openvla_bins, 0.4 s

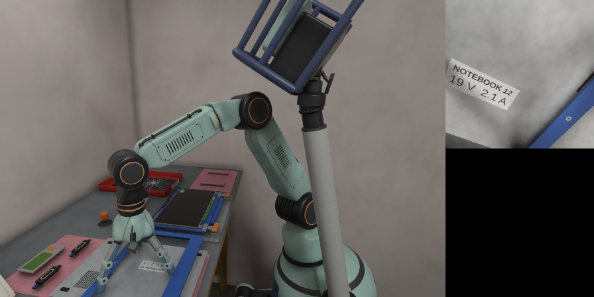R -210 286 588, -1 97 26, -98 -6 17, 142, tips 0 -88 144, 78 40 144, -79 41 143. Base. Camera 435, 2 -97 -26

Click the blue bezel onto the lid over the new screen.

129 115 125 128 128 128 255 128 128 128 128 129 128 130 129 128 128 128 128
